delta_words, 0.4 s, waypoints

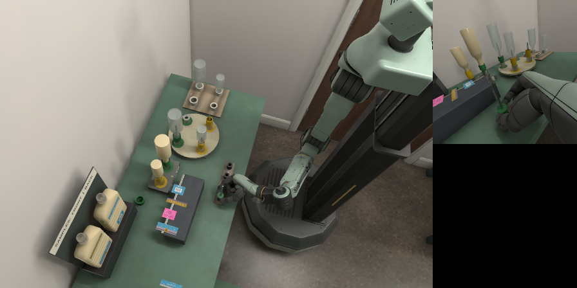R 86 1315 461, -72 65 -24, -32 0 95, 9, tips 19 34 148, 22 73 150, 8 52 85, -14 48 75. Base. Camera 1361, 4 88 47, 100 -5 0

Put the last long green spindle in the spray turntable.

R up 18 close 9t501516496i502484495m500500493r500501495 B500500500
